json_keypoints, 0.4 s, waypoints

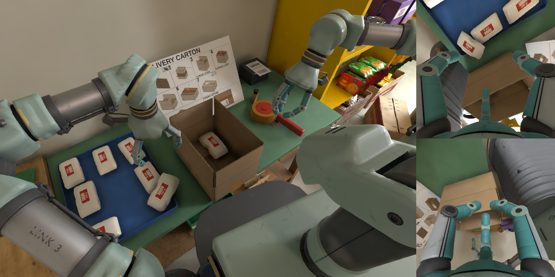R 390 -222 258, -9 42 -91, -82 49 30, 20, tips 0 -18 146, 16 9 147, -15 9 147. L 431 168 243, 12 4 -99, 97 19 12, 106, tips 0 61 146, 52 -30 146, -53 -30 147. Base. Camera 24 168 733, 58 -23 -78, -39 -92 -2
{"right": {"points": [400.4, -272.3, 366.3, 406.2, -232.1, 251.7, 373.9, -212.6, 263.7], "thumb": [0.0, -17.9, 146.3], "index": [15.5, 8.8, 146.8], "middle": [-15.2, 8.8, 146.6]}, "left": {"points": [417.1, 164.0, 361.6, 492.5, 180.1, 250.2, 370.1, 156.6, 234.8], "thumb": [0.0, 61.1, 146.3], "index": [52.4, -30.1, 146.4], "middle": [-52.8, -30.4, 146.8]}, "base": [0.0, 0.0, 0.000]}

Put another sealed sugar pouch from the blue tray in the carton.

{"right": {"points": [400.4, -272.8, 366.3, 406.2, -232.8, 251.6, 374.0, -213.3, 263.6], "thumb": [0.0, -18.1, 146.4], "index": [15.2, 8.5, 146.7], "middle": [-15.4, 9.0, 146.8]}, "left": {"points": [408.4, 193.9, 351.3, 483.1, 168.9, 241.0, 367.6, 216.4, 224.1], "thumb": [0.0, 61.3, 146.3], "index": [52.4, -30.9, 146.3], "middle": [-53.2, -30.5, 146.7]}, "base": [0.0, 0.2, 0.000]}
